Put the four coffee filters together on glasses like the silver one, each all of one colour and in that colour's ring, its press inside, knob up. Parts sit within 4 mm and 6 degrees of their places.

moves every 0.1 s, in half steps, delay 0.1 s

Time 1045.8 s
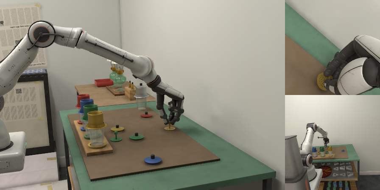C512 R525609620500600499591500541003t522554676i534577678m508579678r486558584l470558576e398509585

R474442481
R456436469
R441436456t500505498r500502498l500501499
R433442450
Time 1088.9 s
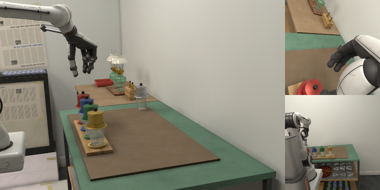C512 R426553644501600504548496588061t521526677i534607678m509607678r486557594l470556584e318490564

hold
hold
hold
hold
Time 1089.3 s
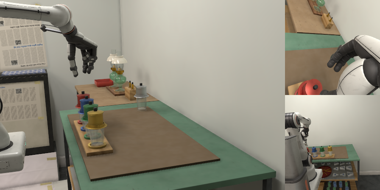C512 R426553644501600504548496588061t521526677i534607678m509607678r486557594l470556584e318490564

done
